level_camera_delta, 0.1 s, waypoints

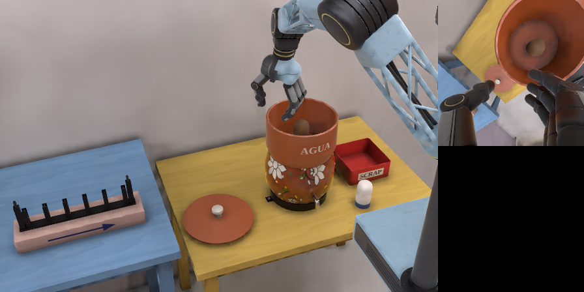R 133 891 1422, -10 99 8, 88 12 -47, 66, tips 0 -46 176, 30 43 178, 0 44 178, -30 43 178. Camera 1286, -3 59 81, 100 5 0

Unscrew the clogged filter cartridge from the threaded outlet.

R550500520493518494499t500500500i500500500m500500501r500500500
